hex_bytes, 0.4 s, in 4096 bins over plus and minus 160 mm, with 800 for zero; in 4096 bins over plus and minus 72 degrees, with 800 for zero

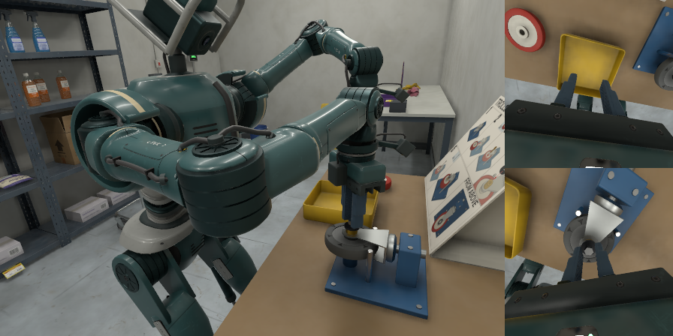R 168 303 502, 0 100 0, 24 0 -97, 22. L 249 244 722, 0 100 1, -44 1 -90, 40. Base. Camera 419, -3 35 93, 100 7 0

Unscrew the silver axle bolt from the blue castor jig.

8028008047FF805D86CD6800800800800800800A21800800800
